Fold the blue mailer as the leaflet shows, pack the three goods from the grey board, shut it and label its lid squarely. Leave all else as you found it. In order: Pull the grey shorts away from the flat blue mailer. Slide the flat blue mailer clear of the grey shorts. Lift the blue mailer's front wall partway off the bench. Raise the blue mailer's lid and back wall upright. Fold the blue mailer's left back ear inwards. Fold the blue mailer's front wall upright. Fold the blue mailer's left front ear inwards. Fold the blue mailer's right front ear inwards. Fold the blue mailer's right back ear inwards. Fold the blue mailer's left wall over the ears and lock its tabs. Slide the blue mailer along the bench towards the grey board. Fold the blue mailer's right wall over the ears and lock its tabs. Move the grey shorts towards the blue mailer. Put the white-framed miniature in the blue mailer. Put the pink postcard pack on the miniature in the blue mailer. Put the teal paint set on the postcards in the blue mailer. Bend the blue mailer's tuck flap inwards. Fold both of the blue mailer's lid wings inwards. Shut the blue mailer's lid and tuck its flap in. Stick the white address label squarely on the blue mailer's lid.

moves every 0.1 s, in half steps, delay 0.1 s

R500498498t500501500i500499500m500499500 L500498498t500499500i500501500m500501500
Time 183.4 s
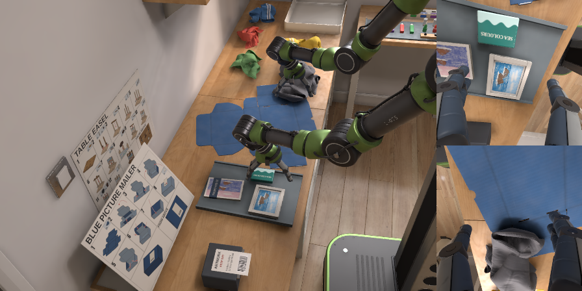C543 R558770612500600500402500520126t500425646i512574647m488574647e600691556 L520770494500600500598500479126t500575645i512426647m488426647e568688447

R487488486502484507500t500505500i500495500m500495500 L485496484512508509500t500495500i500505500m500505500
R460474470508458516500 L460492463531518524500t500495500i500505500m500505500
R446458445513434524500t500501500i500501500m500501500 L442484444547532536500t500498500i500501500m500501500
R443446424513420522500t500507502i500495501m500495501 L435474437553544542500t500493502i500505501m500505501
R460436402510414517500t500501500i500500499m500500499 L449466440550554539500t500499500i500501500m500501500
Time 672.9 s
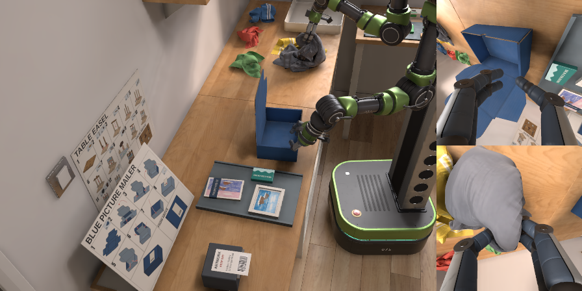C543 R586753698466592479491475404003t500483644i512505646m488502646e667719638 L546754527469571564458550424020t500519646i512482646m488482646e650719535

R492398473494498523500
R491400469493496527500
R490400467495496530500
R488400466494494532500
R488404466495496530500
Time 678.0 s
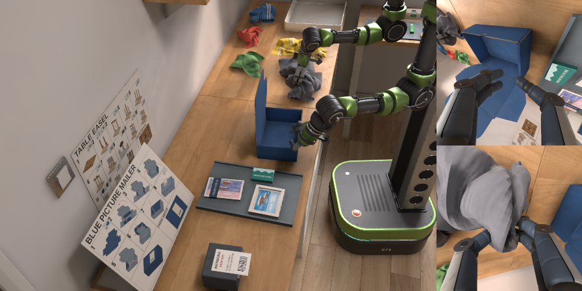C543 R566776641474595480489477403003t500484644i512505646m488502646e665719647 L546755527469571564458550424020t500519646i512482646m488482646e650719535

hold
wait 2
Rt500517493i500487493m500487493
Rt500503498i500504498m500505498
Rt500486501i500519500m500525500
Rt500480502i500524501m500530501
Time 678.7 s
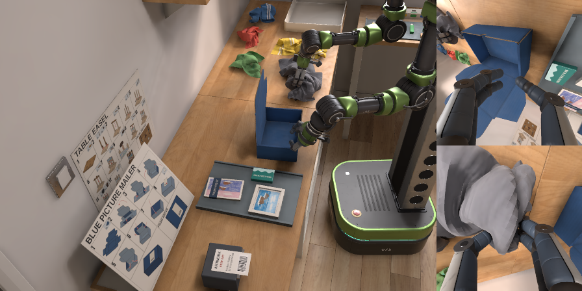C543 R566778642475595481488477403005t500484643i512507646m488504646e664719647 L546755527469571564458550424020t500519646i512482646m488482646e650719535

Rt500479502i500526500m500528500
Rt500489501i500516500m500515500
Rt500497500m500506500
Ri500502500m500501500
hold
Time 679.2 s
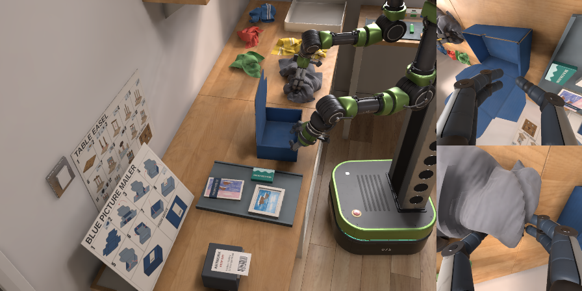C543 R566778641475595481488477403055t500463645i512535646m488536647e664719647 L546755527469571564458550424020t500519646i512482646m488482646e650719535

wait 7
R502488500
R504466499500500502500
R506446499499500504500
R508434500499498506500
R512426503499498506500
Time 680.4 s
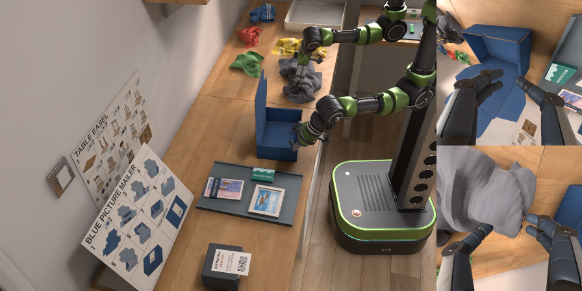C543 R567772641474594480489477403055t500463645i512535646m488536647e665719647 L546755527469571564458550424020t500519646i512482646m488482646e650719535

R517418508496498509500
R525410516495498511500
R533402527494498515500
R539394532496498517500
R542392537495498519500
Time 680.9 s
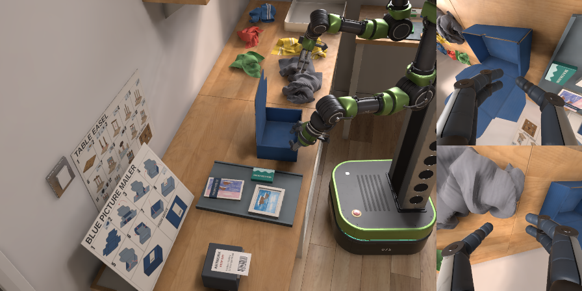C543 R570757643468592478492474404055t500463645i512535646m488536647e671718647 L546755527470571564458550424020t500519646i512482646m488482646e650719535

R536410529496498517500
R524442520
hold
R503492503
hold
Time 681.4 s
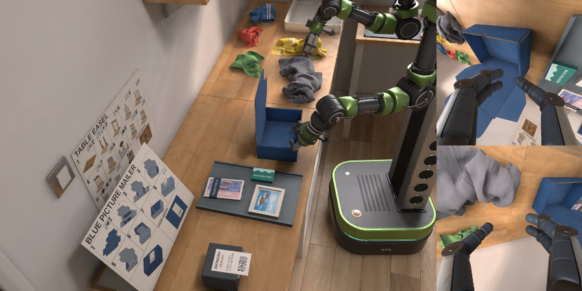C543 R576741649459588475495471404055t500463645i512535646m488536647e678717646 L546754527469571564458550424020t500519646i512482646m488482646e650719535

hold
Rt500499500i500501500
Rt500489501i500511501m500510501
Rt500471499i500533499m500531499
Rt500451491i500551491m500550491
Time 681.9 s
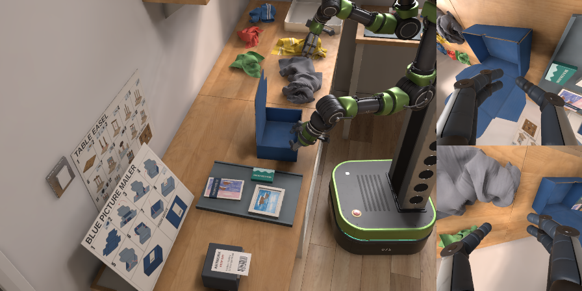C543 R576741649459588475495471404067t500457646i512542647m488541647e678717646 L546754527469571564457550424020t500519646i512482646m488482646e650719535

Rt500448482i500550484m500549485
Ri500533484m500538482
Rt500481488i500519488
hold
hold
